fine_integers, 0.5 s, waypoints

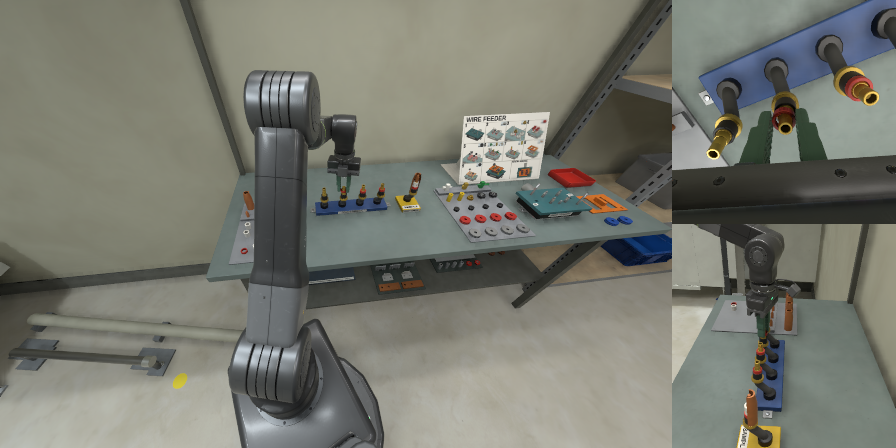R 495 -407 120, 0 0 -100, -64 -77 0, 22. Base. Camera -97 -42 620, 62 -35 -70, -49 -87 0
49507,-40733,12010,-29569,10612,10,2197,0,0,0

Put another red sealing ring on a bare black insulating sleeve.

49507,-40733,11010,-29546,10640,44,12,-8,-79,0
